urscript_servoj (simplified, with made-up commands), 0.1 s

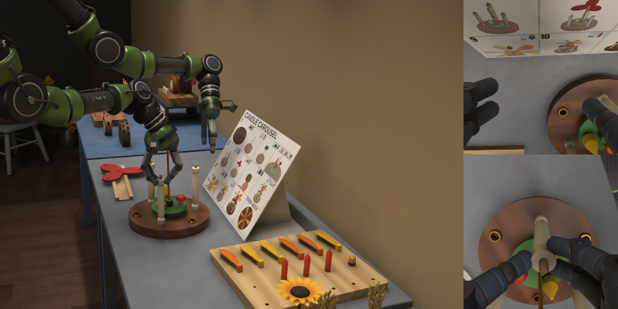R joints -51 18 69 -36 -68 -114, 457 158 162, -1 0 -100, -99 11 1, 12, tips 0 -15 144, 12 14 145, -12 14 146. L joints 27 31 52 39 -98 71, 594 402 187, 0 -3 -100, 13 -99 3, 75, tips 0 47 145, 12 -46 147, -12 -45 147. Torso joints 826. Base. Camera 539 -1180 685, 7 95 -32, 100 -7 3
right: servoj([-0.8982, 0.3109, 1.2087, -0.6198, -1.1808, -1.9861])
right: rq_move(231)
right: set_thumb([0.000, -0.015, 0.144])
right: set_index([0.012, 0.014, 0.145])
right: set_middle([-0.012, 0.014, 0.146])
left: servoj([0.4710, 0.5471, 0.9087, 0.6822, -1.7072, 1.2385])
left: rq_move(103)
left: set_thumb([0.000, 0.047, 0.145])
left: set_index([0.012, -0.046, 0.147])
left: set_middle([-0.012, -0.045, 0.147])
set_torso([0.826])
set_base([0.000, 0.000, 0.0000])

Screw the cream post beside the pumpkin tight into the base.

right: servoj([-0.9216, 0.4374, 1.0188, -0.7010, -1.5078, -1.4653])
right: rq_move(255)
right: set_thumb([0.000, -0.001, 0.137])
right: set_index([0.012, 0.004, 0.142])
right: set_middle([-0.012, 0.002, 0.141])
left: servoj([0.4707, 0.5485, 0.9057, 0.6821, -1.7061, 1.2379])
left: rq_move(102)
set_base([0.000, 0.000, -0.0002])
